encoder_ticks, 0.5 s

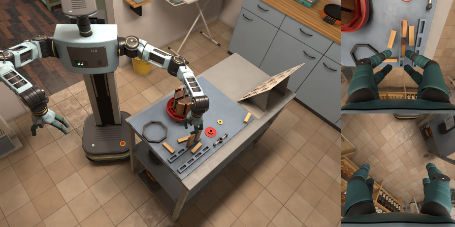R joints 115 23 -102 67 -68 97 133, 555 -133 341, 0 0 -100, 0 100 0, 112, tips 19 -66 131, 19 66 131, -19 66 131, -19 -66 131. L joints 73 66 -60 62 -102 100 27, 499 538 203, -1 -2 -100, 83 56 -2, 26, tips 19 21 131, 19 -21 131, -19 -21 131, -19 21 131. Torso joints 722. Base. Camera 1187 241 1285, -58 14 -80, 12 99 9
3355,2311,884,2809,1270,3150,3557,112,19,-66,131,19,66,131,-19,66,131,-19,-66,131,2877,2798,1364,2748,890,3182,2359,26,19,21,131,19,-21,131,-19,-21,131,-19,21,131,722,0,0,2048

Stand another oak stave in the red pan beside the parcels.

3355,2311,884,2807,1271,3151,3557,112,19,-66,131,19,66,131,-19,66,131,-19,-66,131,2858,2759,1352,2685,864,3130,2340,27,19,21,131,19,-21,131,-19,-22,131,-19,21,131,722,0,0,2048
